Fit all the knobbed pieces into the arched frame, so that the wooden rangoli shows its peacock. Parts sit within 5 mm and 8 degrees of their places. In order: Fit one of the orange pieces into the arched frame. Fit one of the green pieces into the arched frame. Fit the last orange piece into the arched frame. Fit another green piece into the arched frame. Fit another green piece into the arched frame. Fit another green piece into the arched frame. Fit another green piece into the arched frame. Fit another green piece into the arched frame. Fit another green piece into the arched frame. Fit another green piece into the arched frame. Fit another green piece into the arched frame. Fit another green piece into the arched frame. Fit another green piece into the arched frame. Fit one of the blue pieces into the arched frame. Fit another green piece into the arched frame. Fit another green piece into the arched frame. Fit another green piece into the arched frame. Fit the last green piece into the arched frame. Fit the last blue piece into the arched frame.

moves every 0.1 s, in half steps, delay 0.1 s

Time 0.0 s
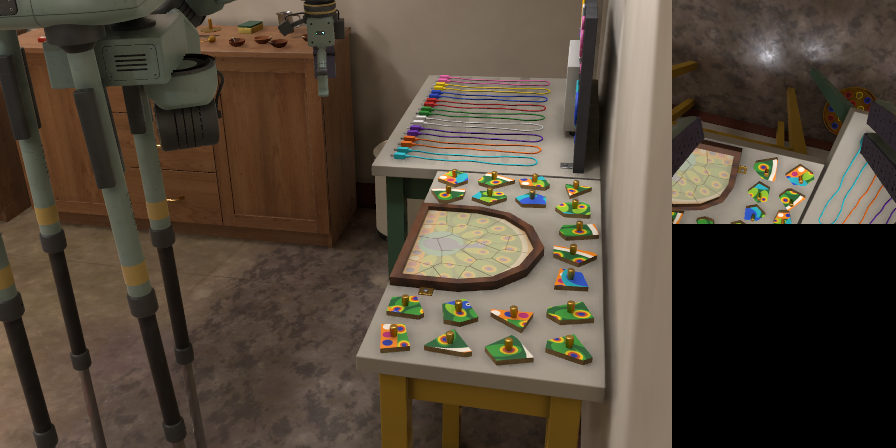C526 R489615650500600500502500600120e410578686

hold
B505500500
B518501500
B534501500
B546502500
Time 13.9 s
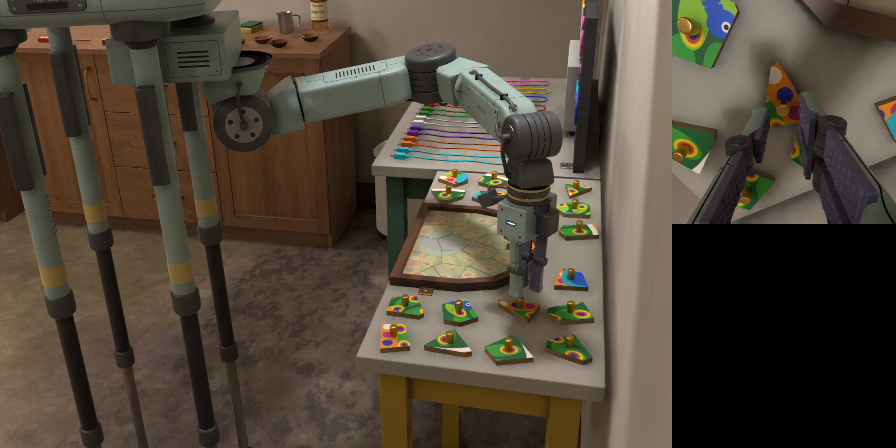C526 R566661523500600500572500569024e540599609

R496530499e500506502
R498532498
R498522500
R500512500
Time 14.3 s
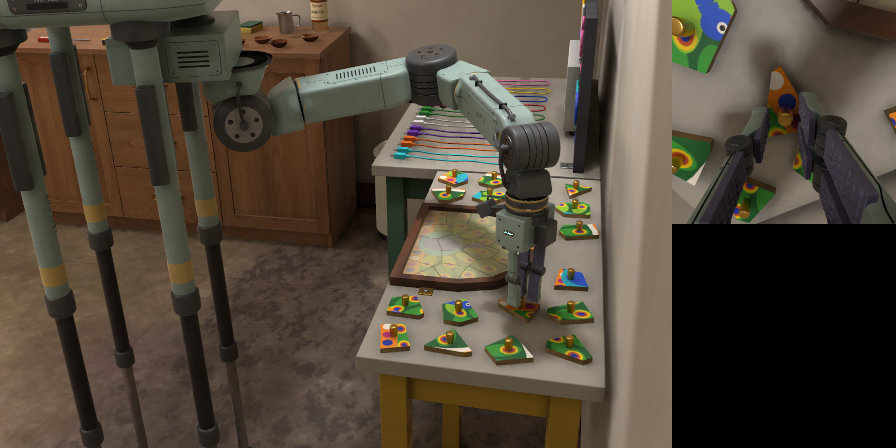C526 R566666523500600500572500569024e541600609

hold
hold
hold
R500500500500500500476
hold
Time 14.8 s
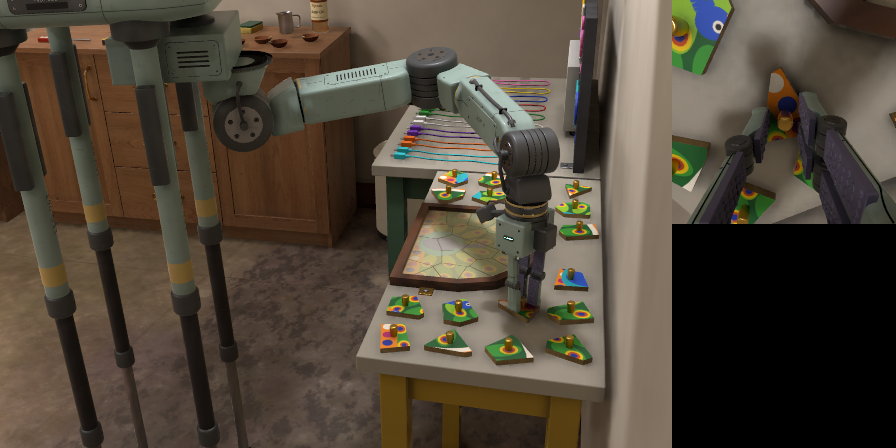C526 R566667523500600500572500569024e541601609

hold
hold
hold
hold
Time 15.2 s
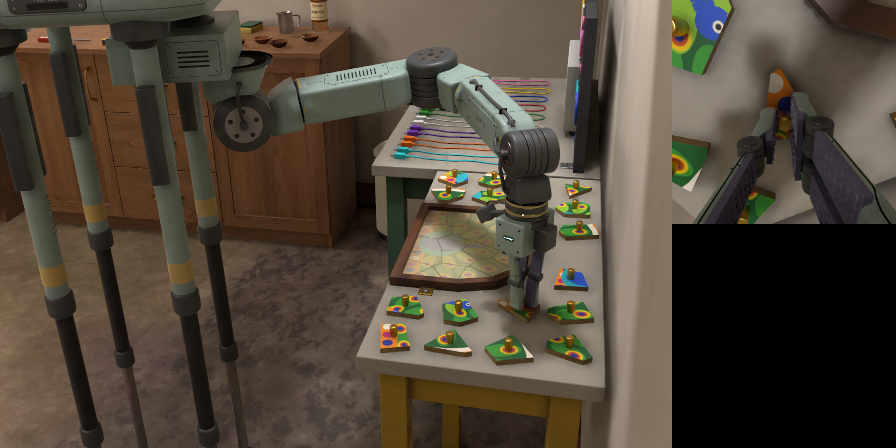C526 R566667523500600500572500569010e541601609

hold
hold
R498488500
R498464500500498500500
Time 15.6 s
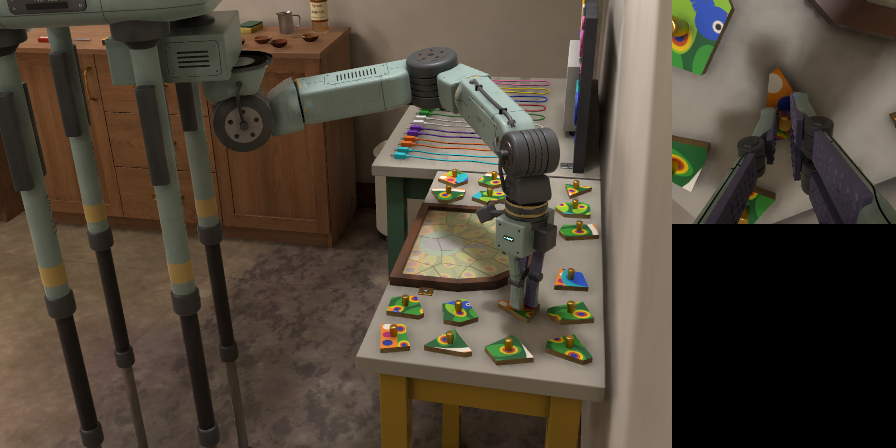C526 R565667523500600500572500569010e541601609

R494448508500490500500
R482450519500478500500
R466468532500462500500e491470539
R455484543500448500500e487470552
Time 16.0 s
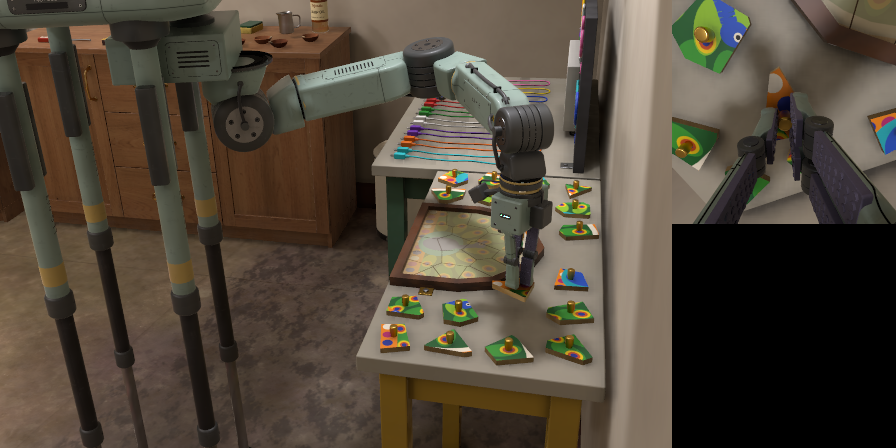C526 R563658525500600500564500577010e540597612

R448496551500438500500e485476561
R445500554500436502500e485482559
R444502552500436502500e482480555
R446500551500436502500e480478554
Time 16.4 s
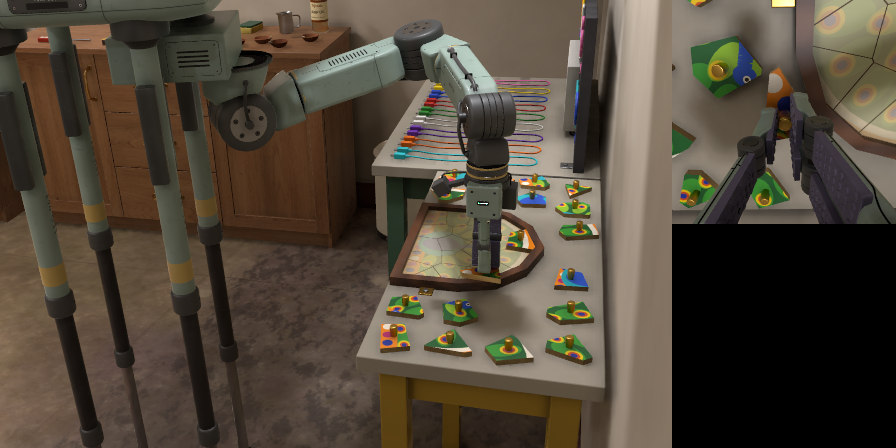C526 R552657536501600500525500597010e537591624

R445500554500436502500e476476555
R445500554500436502500e474476555
R445500554500436502500e471476554
R444500552500436502500e471480552
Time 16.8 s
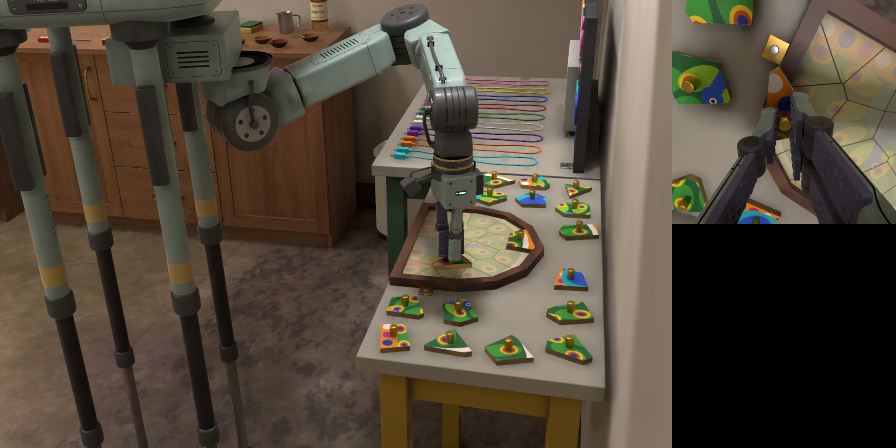C526 R540657547501600500478500598010e532586635

R448500549500438502500e477506552
R453502546500442502500e479512552
R463508537500454500500e482506537
R475520524500470500500e488502521
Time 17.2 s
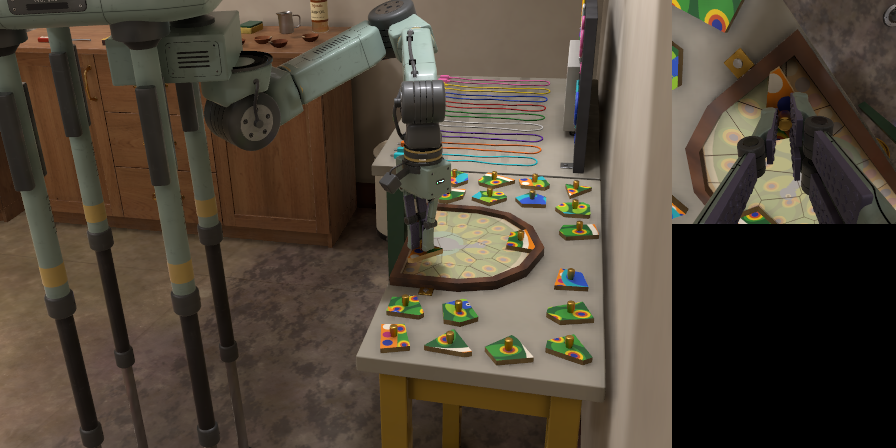C526 R529657557500600500439500579010e526586646

R486524511500484502500
R497522503
R500514500
R500506500
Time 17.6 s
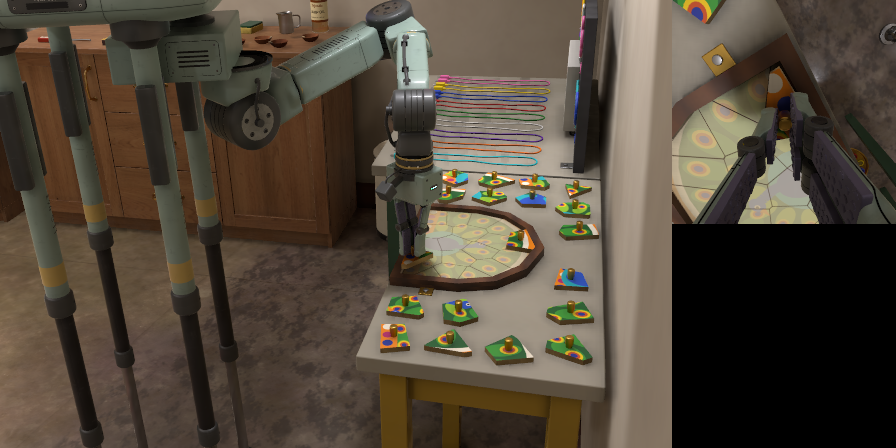C526 R527662560500600500431500573010e525587649

hold
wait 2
R500502500500502500500
R502504498500504500500
R501506496500504500500
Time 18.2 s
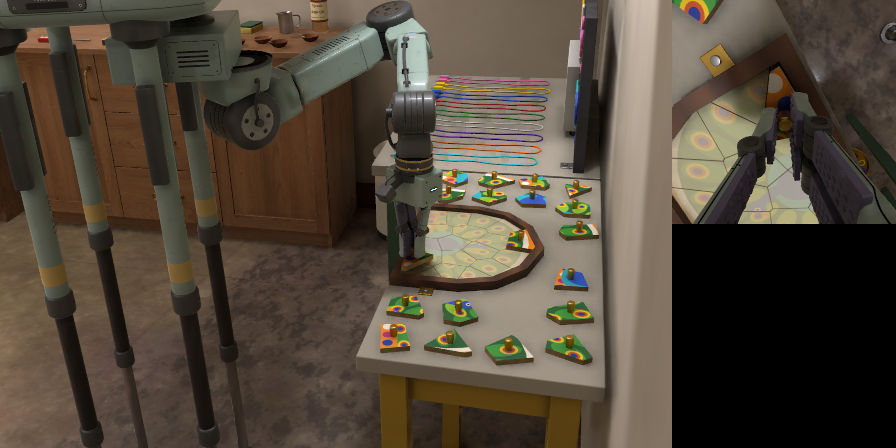C526 R527662560500600500432500573010e525587649

R502508498
R500510500
R498508500
R496508499
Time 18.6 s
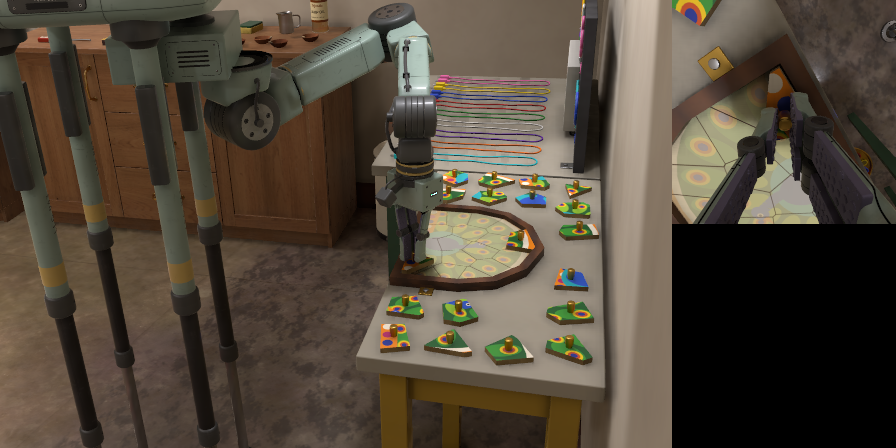C526 R527664559500600500433500574010e526588649

R496508499
hold
hold
hold
R500500500500500500514
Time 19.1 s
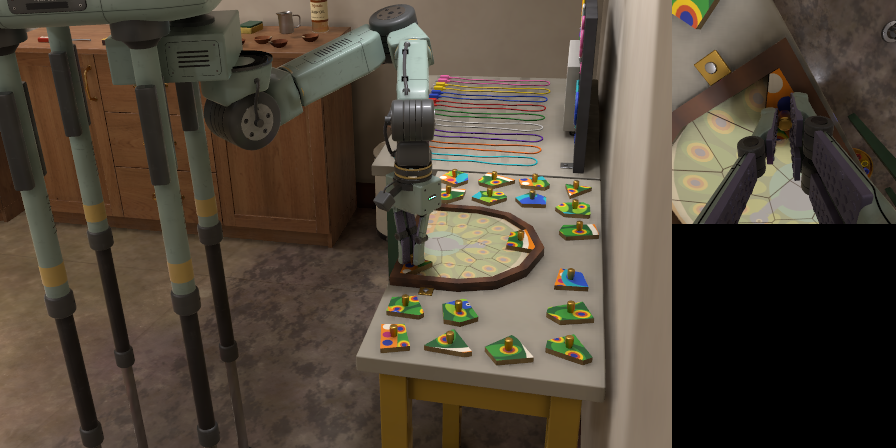C526 R526665559500600500433500574010e526589648

hold
hold
hold
hold
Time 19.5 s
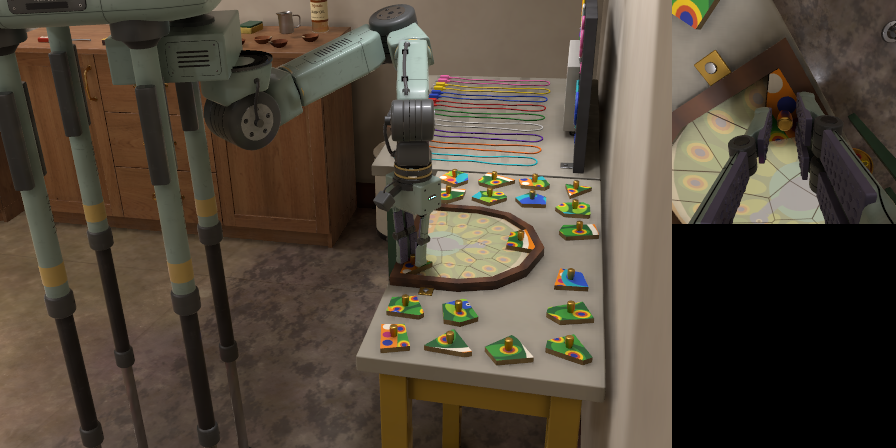C526 R526665559500600500433500574024e526589648

hold
R500488500
R500466500
R498458492500502500500
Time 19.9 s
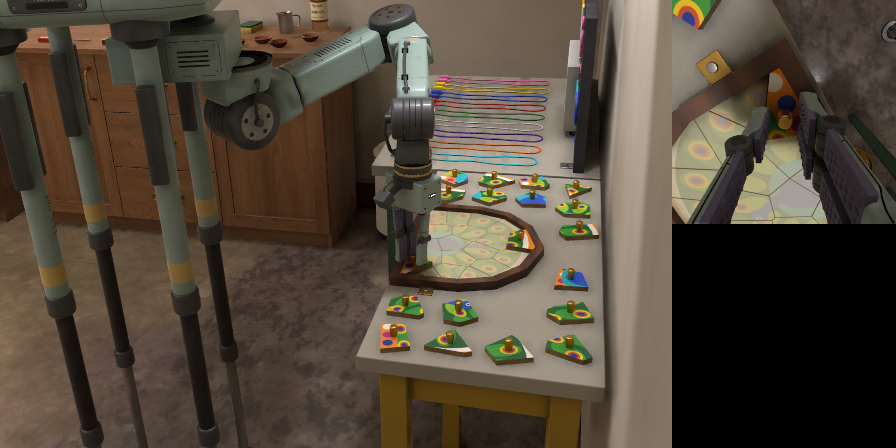C526 R526662559500600500433500574024e526588649

R494468475500508500500
R488484447500516500500e523486450
R479492417500524500500
R474498397500530500500
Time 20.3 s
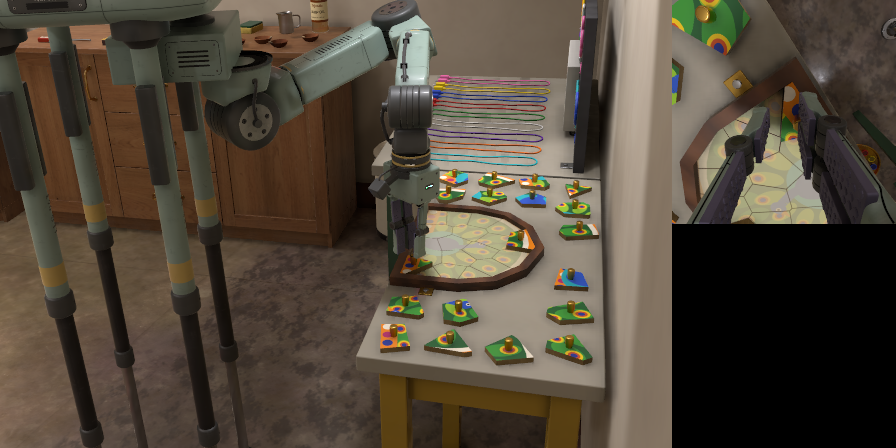C526 R524658552500600500439500579024e528585643

R472500387500534500500
R472502387500534500500e532506380
R473500389500534500500e520502382
R474502395498532498500
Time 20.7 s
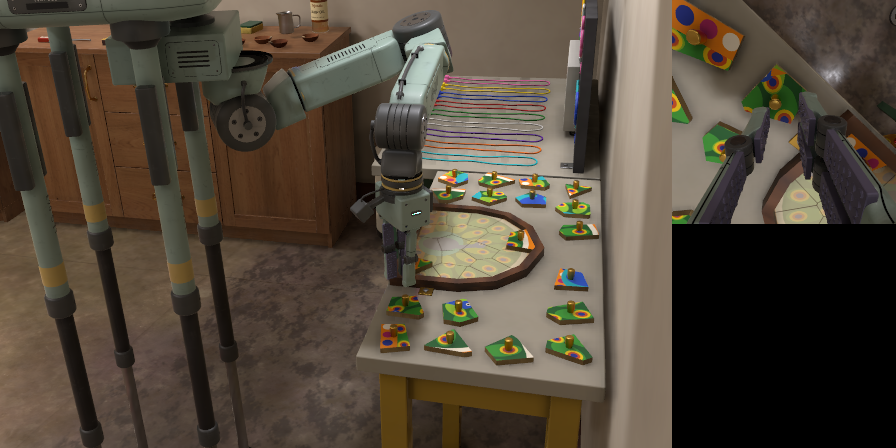C526 R519658528500600501460499592024e536586619

R475508401498530498500
R482516422498524500500
R488520447498516500500
R494516475
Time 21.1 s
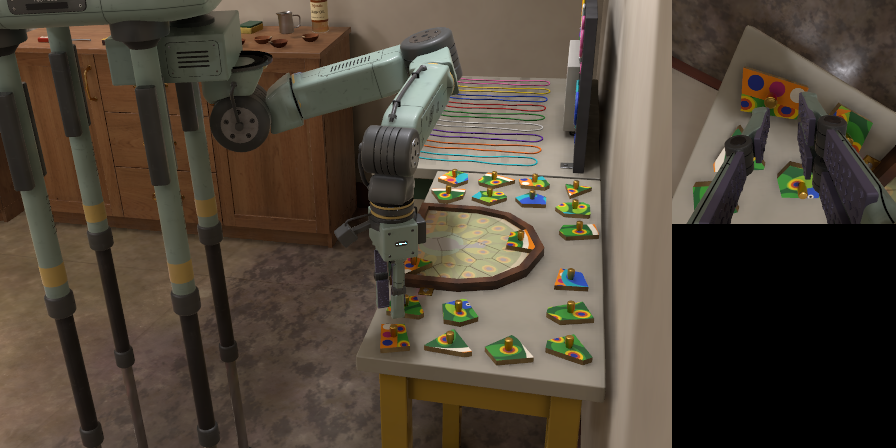C526 R514661508500600501480499598024e538590595

R498506490
hold
R502500500500500500500
hold
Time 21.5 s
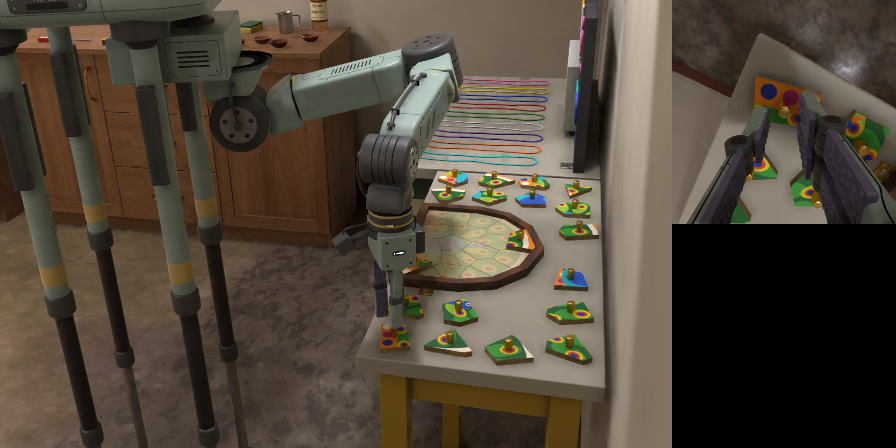C526 R514661507500600500481500598024e538591593

hold
R500514502e500500500
R500528502e502506500
R500532502
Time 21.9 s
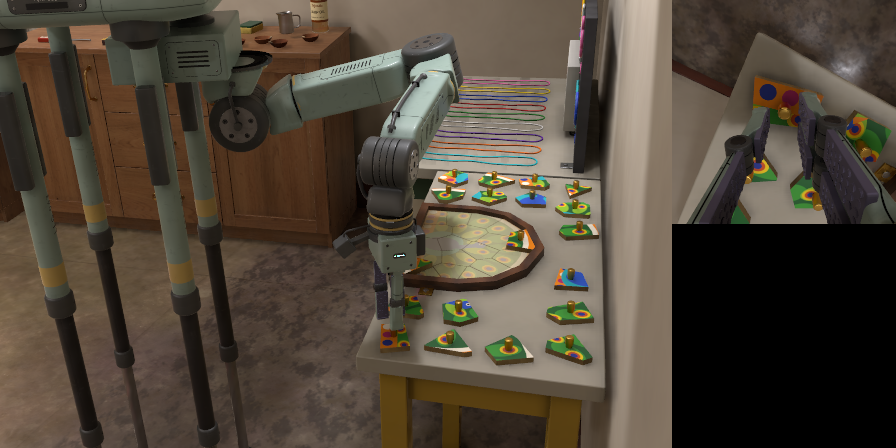C526 R514664507500600500481500598024e539592593

R500524500
R500514500
hold
hold
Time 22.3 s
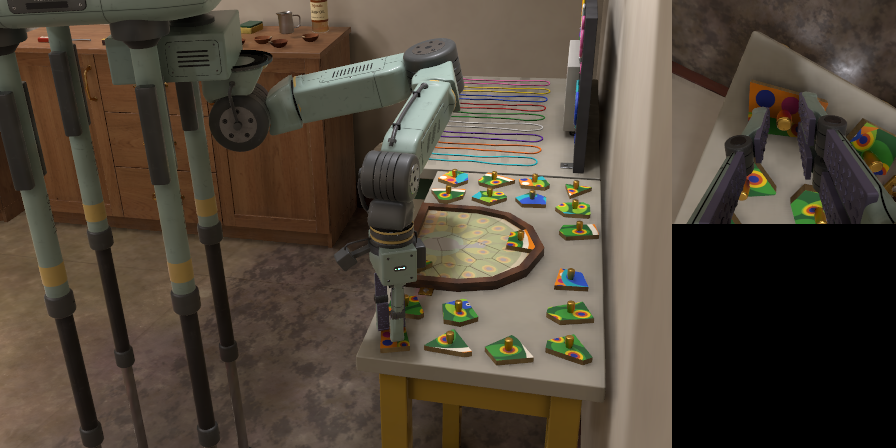C526 R514668507500600500481500598024e539593593

hold
R500500500500500500476
hold
hold
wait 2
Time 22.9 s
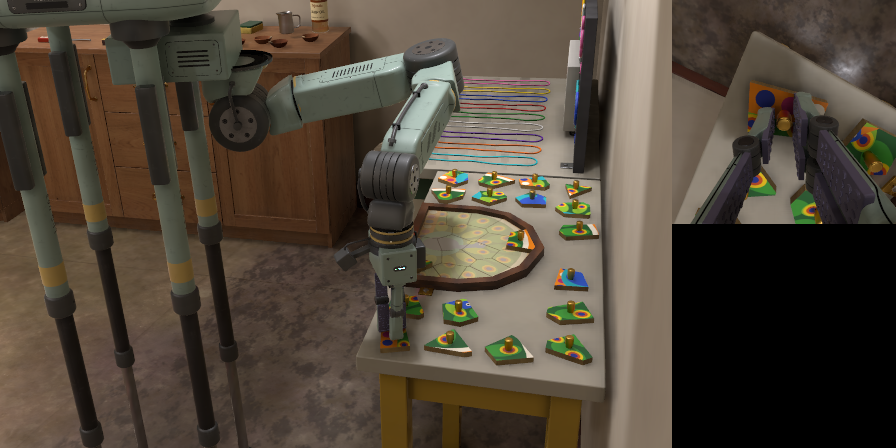C526 R514668507500600500481500598011e539593593

hold
hold
hold
R500486500
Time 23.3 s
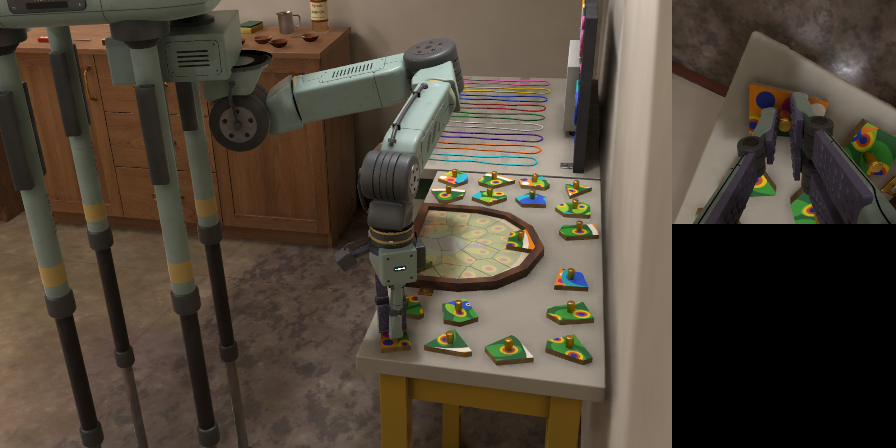C526 R514668507500600500481500598010e539593593

R500462502
R506450517500502500500
R512452544500504500500e497474550
R521466575500504500500e496476583
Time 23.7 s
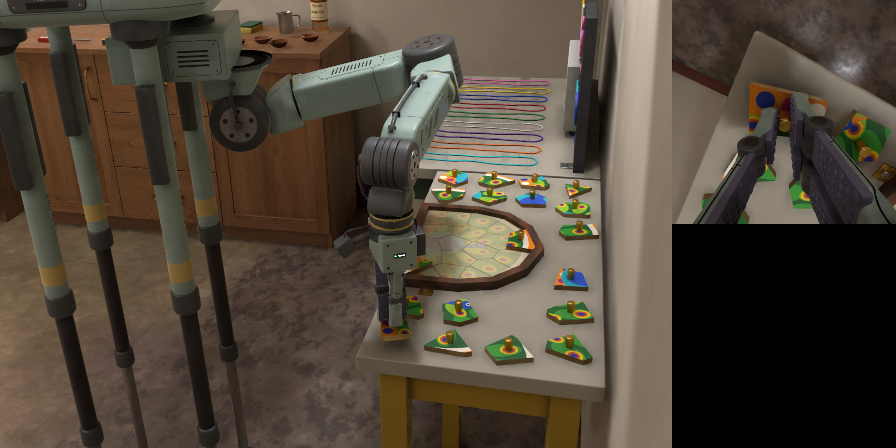C526 R514661508500600500481500598010e539591595

R530484602500506500500e494488610
R534496621500506500500e488500628
R535500625502506502500e480504636
R535500625502508502500e468508630
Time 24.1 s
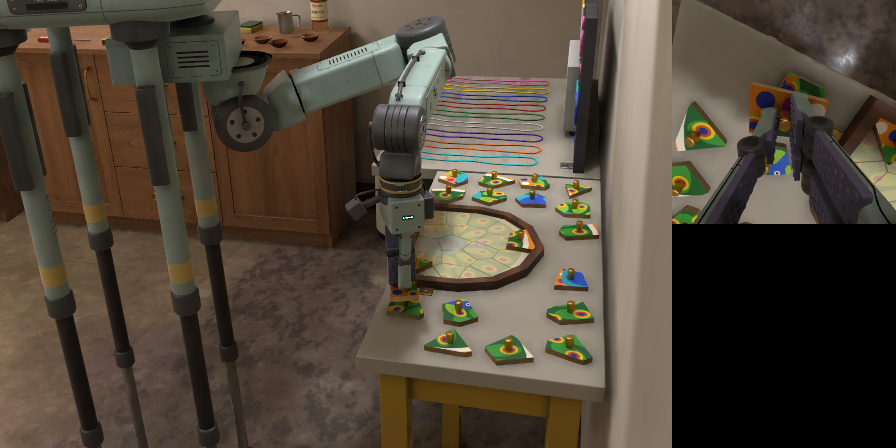C526 R520657529500600499485501599010e537588618

R535502627502508500500e456510631
R535502627502508500500e446512629
R535502625502508500500e436516622
R536500623502506500500e427518613
